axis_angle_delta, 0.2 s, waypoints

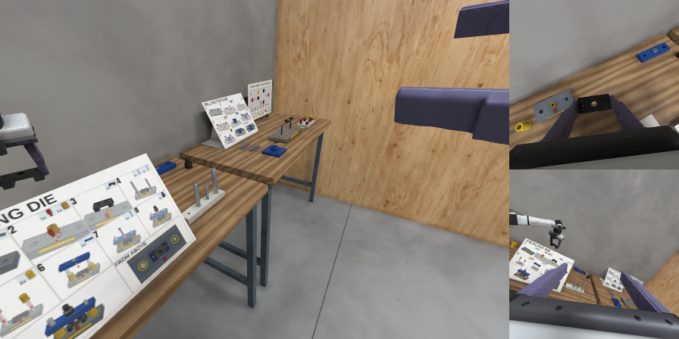R 367 -127 1396, 67 74 -7, 69 -59 42, 128. L 574 624 1135, 35 36 -86, 72 -69 1, 74. Base. Head 5 28. Camera 157 10 1399, 88 8 -47, 9 -100 0

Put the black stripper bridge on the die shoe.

right position: 0.3 -0.2 -0.1; rotation: 0.19 0.96 0.22 0.2
left position: 0.4 -0.3 0.0; rotation: 0.54 0.81 0.23 0.4; gripper: 6.4
base: 1.3 0.0 1.1
head: 0.0 0.1
